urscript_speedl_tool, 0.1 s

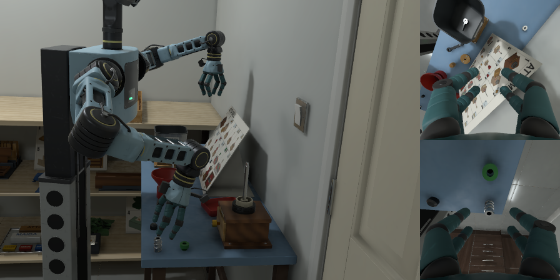R -94 575 1162, -33 94 -8, 25 0 -97, 64, tips 19 -40 131, 19 40 131, -19 40 132, -19 -40 131. L 27 316 1910, 0 100 0, 75 0 66, 37, tips 19 26 131, 19 -26 131, -19 -26 131, -19 26 132. Base. Camera 653, 2 27 96, 100 -6 0

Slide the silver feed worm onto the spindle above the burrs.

speedl(in_tool([0.000, 0.000, 0.000, 0.00, 0.00, 0.00]), a=5) # right
rq_move(109) # right
set_thumb([0.000, 0.000, 0.000]) # right
set_index([0.000, 0.000, 0.000]) # right
set_middle([0.000, 0.000, 0.000]) # right
set_ring([0.000, 0.000, 0.000]) # right
speedl(in_tool([0.000, 0.000, 0.000, 0.00, 0.00, 0.00]), a=5) # left
rq_move(172) # left
set_thumb([0.000, 0.000, 0.000]) # left
set_index([0.000, 0.000, 0.000]) # left
set_middle([0.000, 0.000, 0.000]) # left
set_ring([0.000, 0.000, 0.000]) # left
set_base([0.000, 0.000, 0.00])
